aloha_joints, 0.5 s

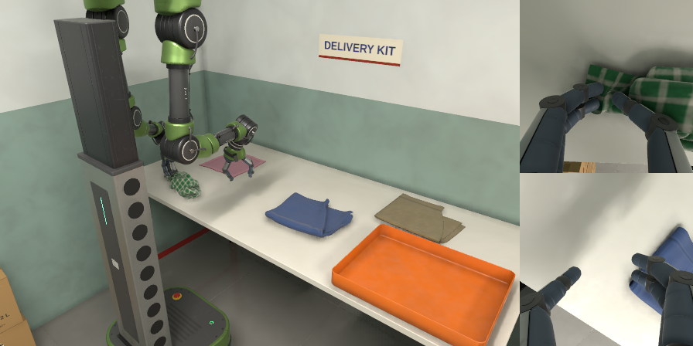R joints -5 -15 107 26 -108 44, 368 -153 958, 25 0 -97, 77 -61 20, 64, tips 0 -42 145, 12 40 147, -12 40 147. L joints 34 -3 72 29 -94 46, 341 335 821, 0 3 -100, -9 -100 -3, 13, tips 0 16 145, 12 -12 147, -12 -16 146. Torso joints 842. Base. Camera -708 -1268 1704, 66 61 -43, 67 -74 -2
[0.588, -0.060, 1.255, 0.503, -1.641, 0.811, 0.10, 0.000, 0.016, 0.145, 0.012, -0.012, 0.147, -0.012, -0.016, 0.146, -0.084, -0.254, 1.867, 0.455, -1.878, 0.763, 0.51, 0.000, -0.042, 0.145, 0.012, 0.040, 0.147, -0.012, 0.040, 0.147, 0.842, 0.000, 0.000, 0.000]

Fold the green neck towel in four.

[0.587, -0.059, 1.249, 0.500, -1.634, 0.810, 0.00, 0.000, 0.007, 0.145, 0.012, -0.003, 0.147, -0.012, -0.009, 0.146, -0.085, -0.254, 1.867, 0.455, -1.879, 0.764, 0.51, 0.000, -0.041, 0.145, 0.012, 0.040, 0.147, -0.012, 0.040, 0.146, 0.842, 0.000, 0.000, 0.000]
